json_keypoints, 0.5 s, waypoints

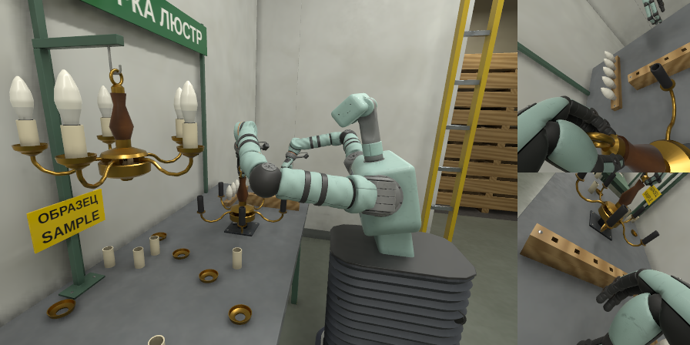R 463 -439 121, 0 0 -100, 50 87 0, 46, tips 13 10 105, 20 68 105, 5 68 106. L 573 4 240, 0 0 -100, -54 84 0, 17, tips 12 -25 104, 20 -55 106, 5 -53 105. Base. Camera 246 972 498, 25 -94 -24, -96 -26 2
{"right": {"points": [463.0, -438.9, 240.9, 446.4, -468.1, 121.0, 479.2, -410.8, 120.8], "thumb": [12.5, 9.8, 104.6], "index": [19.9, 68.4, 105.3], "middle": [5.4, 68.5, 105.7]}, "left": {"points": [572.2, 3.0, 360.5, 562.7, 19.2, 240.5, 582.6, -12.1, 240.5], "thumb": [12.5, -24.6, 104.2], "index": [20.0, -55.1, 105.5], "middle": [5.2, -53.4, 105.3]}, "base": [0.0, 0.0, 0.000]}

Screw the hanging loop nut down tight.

{"right": {"points": [462.4, -439.3, 240.8, 445.9, -468.6, 121.0, 478.7, -411.0, 120.7], "thumb": [12.2, 9.0, 104.6], "index": [19.7, 68.4, 105.3]}, "left": {"points": [571.3, 2.0, 359.9, 578.1, 19.4, 240.0, 564.6, -13.9, 239.8], "thumb": [13.3, -23.7, 104.1], "index": [19.9, -55.9, 105.5], "middle": [5.0, -54.4, 105.4]}, "base": [-0.1, 0.0, 0.000]}
